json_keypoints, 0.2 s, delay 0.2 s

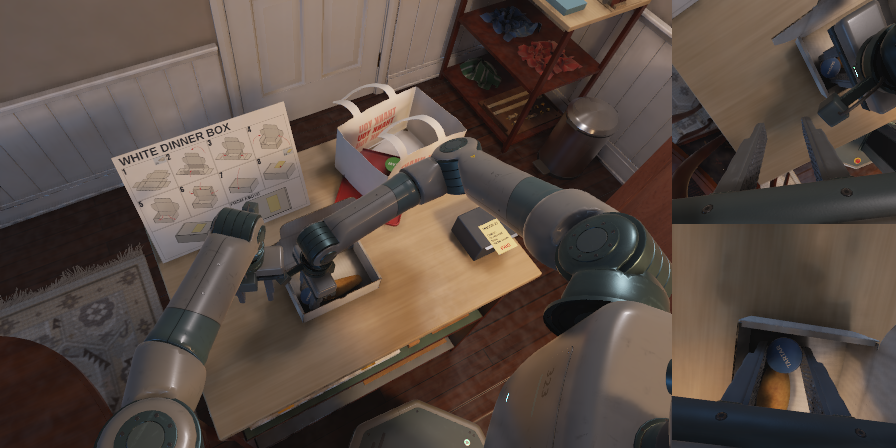R 509 -254 24, 6 7 -100, 76 -65 0, 43. L 581 -150 206, 0 0 -100, -89 -47 0, 46. Base. Camera 329 134 1106, 16 -48 -86, -93 -37 4
{"right": {"points": [502.4, -262.3, 143.5, 485.5, -233.8, 24.0, 532.8, -274.7, 23.9]}, "left": {"points": [581.2, -149.7, 326.3, 551.6, -165.0, 206.4, 610.0, -134.3, 206.2]}, "base": [0.0, 0.0, 0.000]}

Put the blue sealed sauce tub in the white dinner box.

{"right": {"points": [502.4, -262.2, 139.2, 488.1, -235.7, 19.7, 530.9, -272.7, 19.7]}, "left": {"points": [581.0, -149.7, 326.4, 551.4, -165.1, 206.5, 609.8, -134.4, 206.3]}, "base": [0.1, 0.0, 0.000]}
